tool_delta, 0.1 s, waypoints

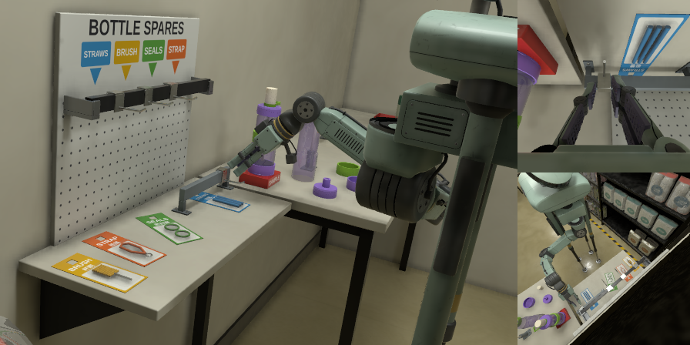R 6 422 1437, -61 75 26, -39 0 -92, 26. Base. Camera 508, 4 29 96, 99 -13 0

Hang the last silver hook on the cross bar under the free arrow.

R504500507500500499500 B500501500
